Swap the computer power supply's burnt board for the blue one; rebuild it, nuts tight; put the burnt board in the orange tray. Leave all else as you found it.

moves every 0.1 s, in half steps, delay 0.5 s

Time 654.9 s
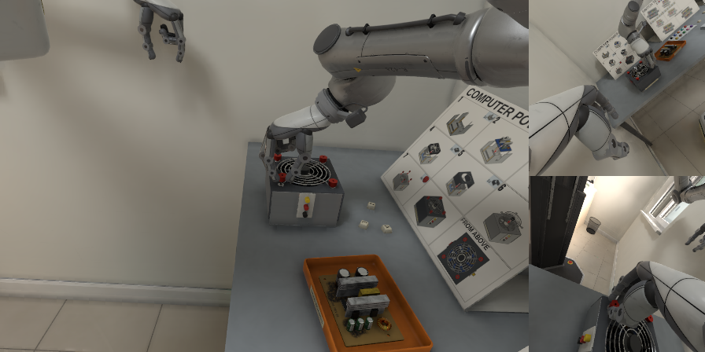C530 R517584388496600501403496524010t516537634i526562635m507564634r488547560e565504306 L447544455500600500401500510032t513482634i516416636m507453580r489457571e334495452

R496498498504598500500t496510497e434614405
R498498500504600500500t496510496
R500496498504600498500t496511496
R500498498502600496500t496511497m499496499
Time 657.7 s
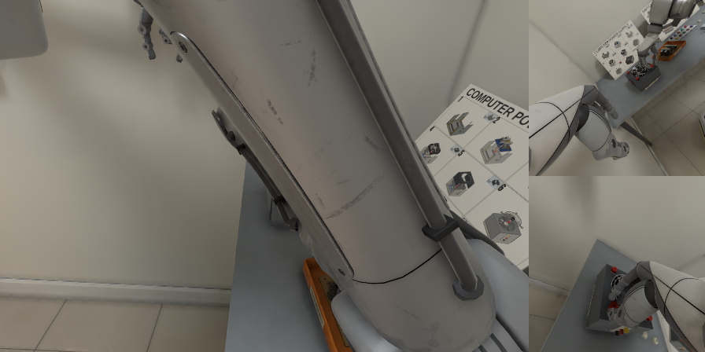C530 R517584389503600503517496599016t516534634i526565635m507567635r488547560e535544278 L447544455500600500401500510032t513482634i516416636m507453580r489457571e335495452

R500492500498390504500r500499502
R496492502498386504500
R494494502498384504500
R496494500498384502500
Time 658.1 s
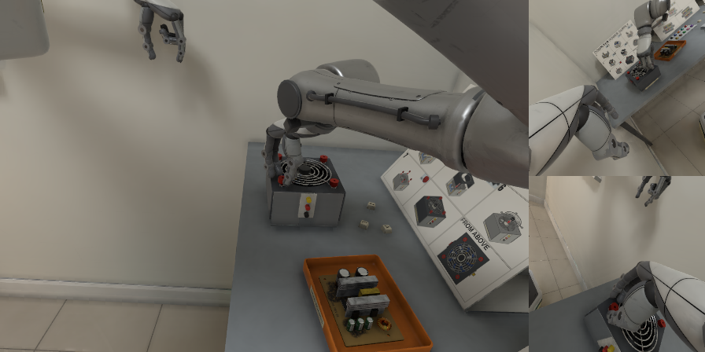C530 R517584389499600503440497580023t515531634i526570636m507570635r489545567e561514288 L447544455500600500401500510032t513482634i516416636m507453580r489457571e335495452

R496494500496384500500e465498623
R496496500496384498500
R496498500498384498500
R498500500498398498500e460492586
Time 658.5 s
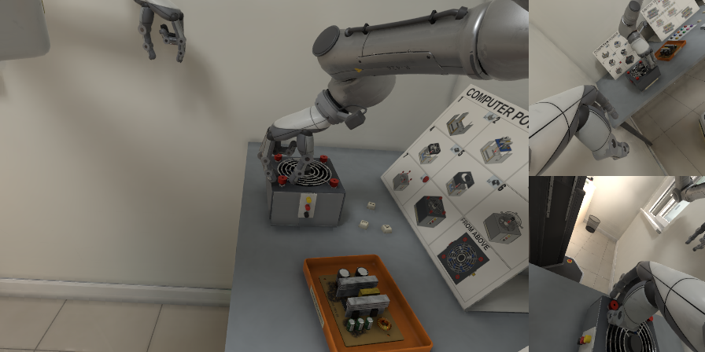C530 R518584388497600502401497515023t515531634i526570636m507570635r489544571e566501310 L447544455500600500401500510032t513482634i516416636m507453580r489457571e335495452

R500498498496438498500
hold
hold
hold
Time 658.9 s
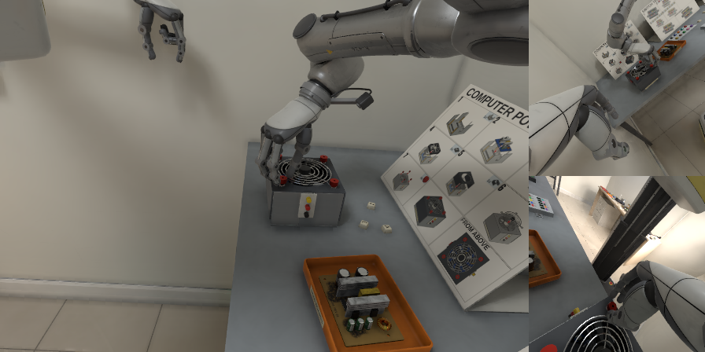C530 R517584389496600498422496437023t515531634i526570636m507570635r489544571e560501332 L447544455500600500401500510032t513482634i516416636m507453580r489457571e334495452

R498502498t500502500i500497500m500498500
R498504498502504500500t501504500i500494500m500495500
R498504498502506500500
R500500496500506500500t501504500i500494500m500495500
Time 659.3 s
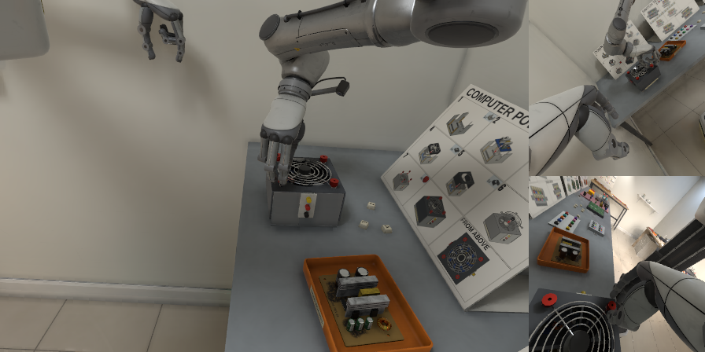C530 R517583389498600496460495408023t515531634i526570636m507570635r489544571e555500343 L447544455500600500401500510032t513482634i516416636m507453580r489457571e334495452

R500500496500508500500t501504500i500495500m500495500
R500500496500516500500t501505500i499499500
R500502496500536500500t500503499i499497499m500500499
R502502496500560500500t501507498i499495498m500499499r500500498
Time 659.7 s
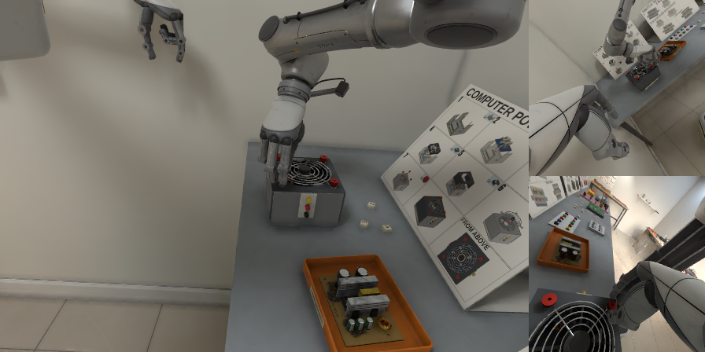C530 R517584389498600496459495409019t516533634i526567636m507568635r489544571e555500343 L447544455500600500401500510032t513482634i516416636m507453580r489457571e334495452

R502502496500586500500t501511496i499493497m500498498r500500497e527506437
R502500494500604502500t501511497r500500497
R502500494502614502500t501511497r500500497
R500500494502616502500t501511497r500500497e531506387
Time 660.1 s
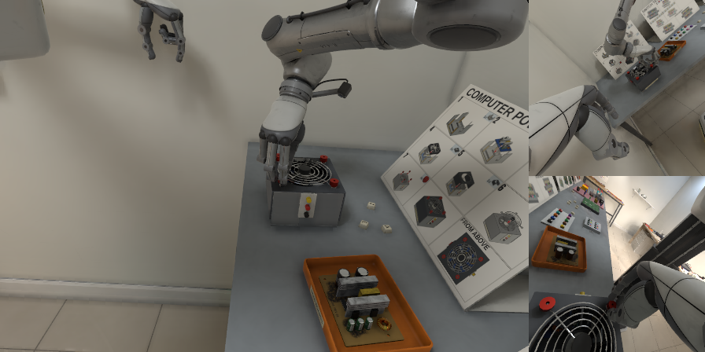C530 R517584389498600496453496412012t516535635i526563636m507562635r489544571e555500342 L447544455500600500401500510032t513482634i516416636m507453580r489457571e334495452

R500500492502616500500t501510497r500500497
R500500494502616500500t501511497r500501497
R498500494502612502500t500510497i499495499r500501497
R496500494504608502500t500510497m500498499r500501497e483554385
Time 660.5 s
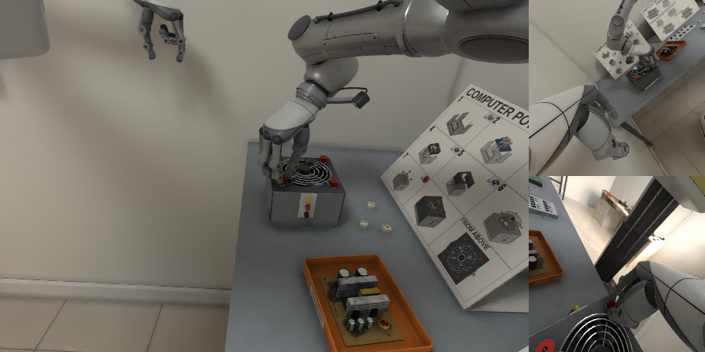C530 R517584389497600497413496451010t516535634i526562635m507560633r489544568e561502330 L447544455500600500401500510032t513482634i516416636m507453580r489457571e334495452

R494498496504606502500t500509497r500501497
R492498496504604500500t500510497e426632393
R492498498504608500500t500510497r500501498
R496500498504614498500t500510497r500501499
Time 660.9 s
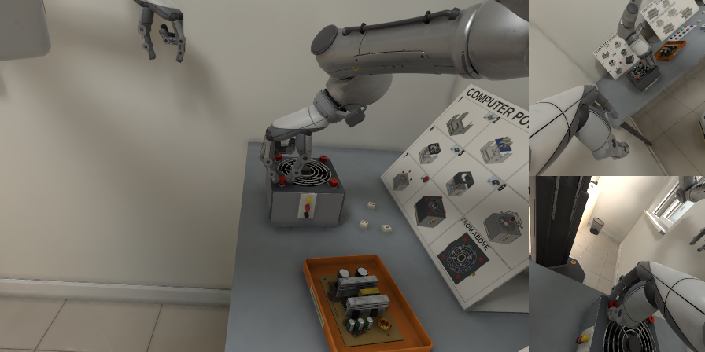C530 R518585389498600500405498531010t516536634i526562635m507561634r489544565e566502307 L447544455500600500401500510032t513482634i516416636m507453580r489457571e334495451

R498498498504616496500t500510497
R498498500502616496500t500510497
R498498500502618496500t500510497
R498498500500618496500t500510497e351598570
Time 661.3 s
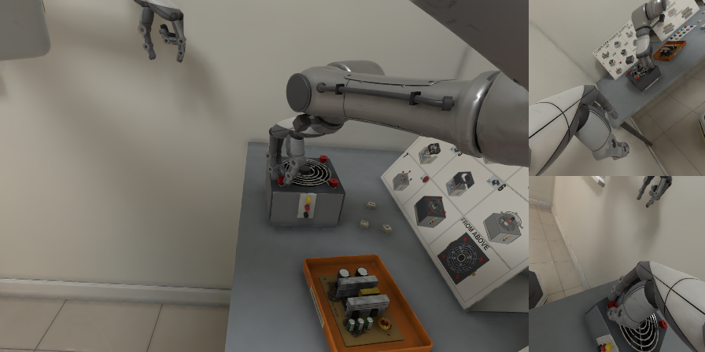C530 R517584389498600501452498588010t516536634i526562636m507561633r489545561e559518285 L447544455500600500401500510032t513482634i516416636m507453580r489457571e334495452

R498498500500604496500t500510497
R498498500500582496500t500510497
R500498500498552498500t500510497
R500498500498524498500t500510497
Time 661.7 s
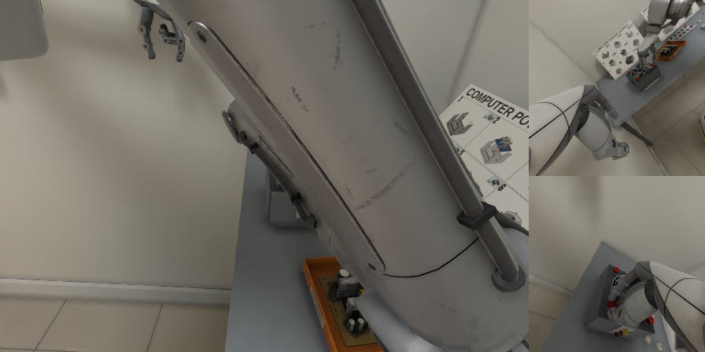C530 R517584389500600503530497595010t516536634i526562636m507560633r489546560e531548278 L447544455500600500401500510032t513482634i516416636m507453580r489457571e335495452

Rt500510497
Rt500510497
Rt500510497
R502496498500490500500t500505499i499498499m500499500
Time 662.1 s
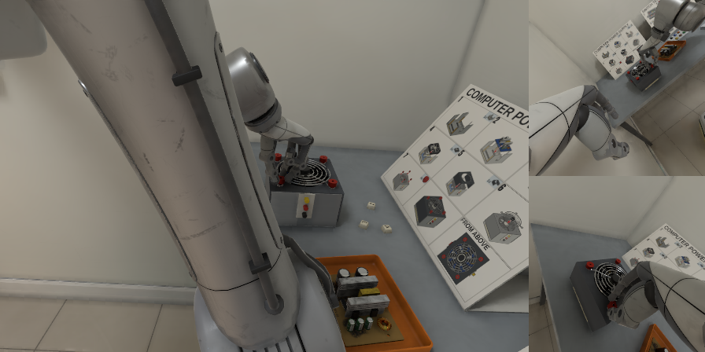C530 R517584389503600503586496551010t516535634i526562636m507560633r489546560e505563291 L447544455500600500401500510032t513482634i516416636m507453580r489457571e335495452

R502492498500476500500t500499500i500501500m500501500e535490481
R502492498500446500500e568474457
R502494498502412500500e605450432
R502498496502392500500t500500499i500501500m500502500
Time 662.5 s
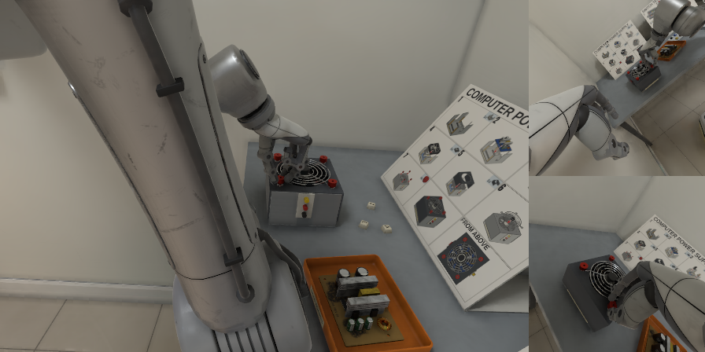C530 R517584389504600502591496542010t516535634i526562636m507560633r489546560e501564295 L447544455500600500401500510032t513482634i516416636m507453580r489457571e335496452

R502498494502386502500t500499500i500502500m500502500
R500498496500384504500t499496500i500505500m500504500e652378460
R498496498500382504500
R500496498502384504500t500498500m500504501r500499501
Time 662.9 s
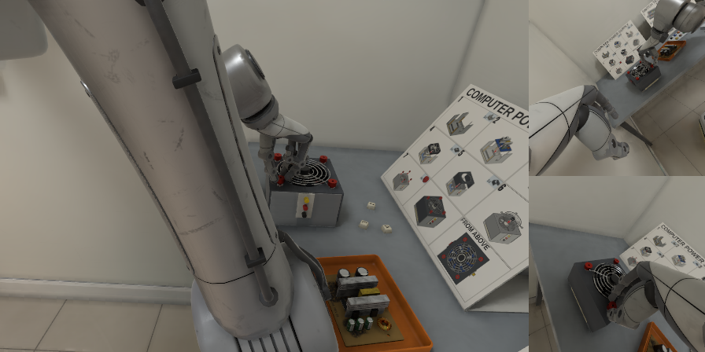C530 R517584389504600502581496558012t516534634i526563635m507561633r489546560e508562290 L447544455500600500401500510032t513482634i516416636m507453580r489457571e335496452

R502496496502388504500t500501500i500504500m500504501r500498505
R504496496500392504500i500503500m500504501r500497507e601346588
R506496498498396504500m500503501r500498507
R504494500498396504500m500502501r500499506
